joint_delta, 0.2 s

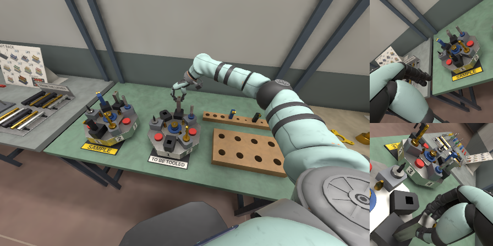R joints 77 51 -64 67 127 -71 -18, 605 -175 1043, -1 1 -100, 46 89 0, 15, tips 14 25 105, 21 53 106, 5 53 105. L joints 73 140 -33 137 147 -79 55, 270 330 1275, 0 0 -100, -100 0 0, 81, tips 13 10 103, 18 -89 104, 3 -90 105. Torso joints 305. Base. Head -19 44. Camera 104 -26 1433, 63 -23 -74, -33 -95 2

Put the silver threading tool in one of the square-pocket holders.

R487492504491496509486485t500514496i499493498m500494497 L501500499500500500499500 B500500500
